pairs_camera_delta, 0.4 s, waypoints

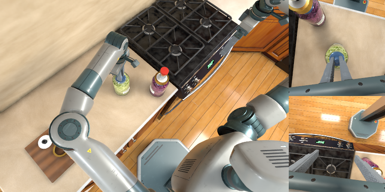R 409 -243 761, -8 37 93, -70 64 -31, 128. L -123 -100 835, -8 36 93, -37 85 -37, 17. Base. Camera 913, 8 -36 -93

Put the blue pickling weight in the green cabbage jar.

R: position x=+0 y=+0 z=+0 rotation rx=+0.1 ry=+0.0 rz=+0.0 | L: position x=-1 y=+3 z=+8 grip=-8 | base forward=+0 left=+0 turn_left=+0.0
